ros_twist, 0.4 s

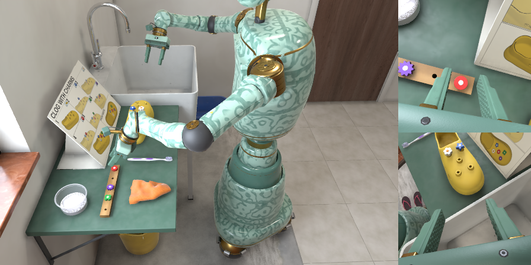R 507 -248 214, 22 63 -74, 95 -32 0, 60. L 624 271 72, 56 4 -83, 8 -100 1, 38. Base. Camera 303 1149 939, -1 -77 -64, -100 1 0

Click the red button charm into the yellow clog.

right_twist: {linear: {x: 0.000, y: 0.000, z: 0.000}, angular: {x: 0.00, y: 0.00, z: 0.00}}
right_gripper: {position: 0.060}
left_twist: {linear: {x: -0.001, y: -0.001, z: -0.035}, angular: {x: 0.00, y: -0.01, z: 0.01}}
left_gripper: {position: 0.038}
cmd_vel: {linear: {x: 0.000, y: 0.000}, angular: {z: 0.000}}
